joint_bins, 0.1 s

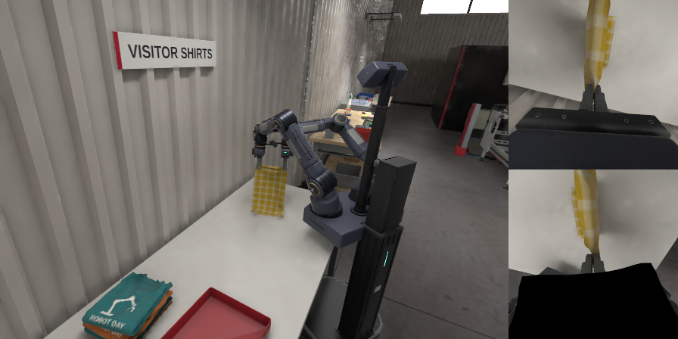R joints -24 60 44 71 -43 81 23, 405 165 277, -8 6 -99, 75 -65 -10, 3. L joints 6 31 7 84 -29 73 -119, 501 283 265, -8 7 -99, -75 65 11, 3. Torso joints 588. Base. Camera -775 1093 889, 79 -48 -39, -51 -86 4

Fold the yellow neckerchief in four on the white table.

132 129 126 129 127 125 125 13 127 134 128 125 127 126 130 7 128 128 128 128
